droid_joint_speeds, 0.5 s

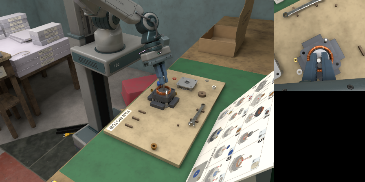R joints 76 51 76 137 -101 46 -95, 482 -111 116, 43 -11 -90, -25 -97 0, 8. Torso joints 529. Camera 890 -704 545, -57 61 -55, 75 65 -5

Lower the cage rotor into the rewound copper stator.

[-0.01, 0.01, -0.02, 0.00, -0.03, 0.00, 0.02, 0.79, 0.000]
